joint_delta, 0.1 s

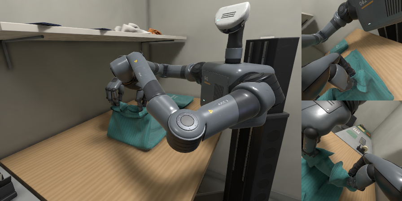R joints 54 73 -37 119 90 -67 6, 560 -156 984, 0 0 -100, 65 76 0, 2, tips 16 34 124, 24 51 125, 6 53 125, -13 48 122. L joints 68 32 -39 104 109 -95 -45, 438 -57 986, -1 0 -100, 64 76 -1, 3, tips 15 -31 123, 24 -50 125, 6 -50 125, -13 -49 121. Torso joints 552. Base. Camera 499 672 1251, -13 -94 -31, -99 14 -3

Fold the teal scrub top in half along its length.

R456561541536543513481498t507543478i498475487m500486492r501499500 L508478488521488521536497t507458480i498525486m500515492r501502499 B500500500
